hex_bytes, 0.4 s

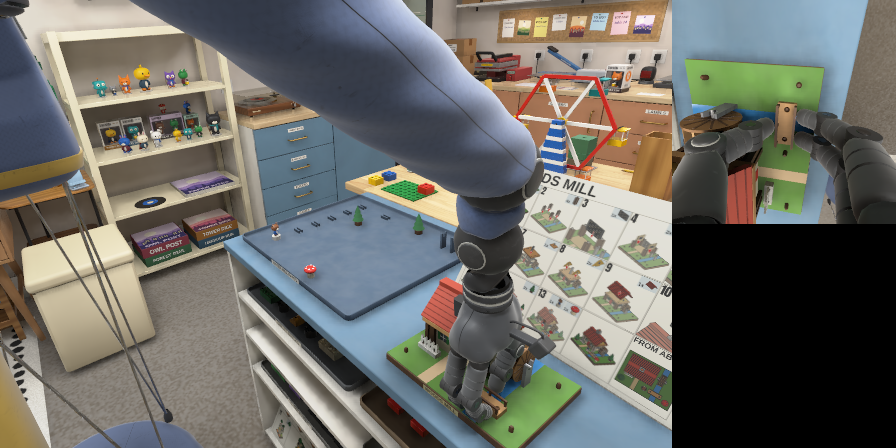R 189 502 459, 10 99 8, -80 13 -58, 25, tips 0 -23 176, 15 24 178, -15 24 178. Camera 544, -3 43 90, 100 7 0

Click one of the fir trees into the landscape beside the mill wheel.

7D378A51D7F08057FFD268007EB801800800800800800800
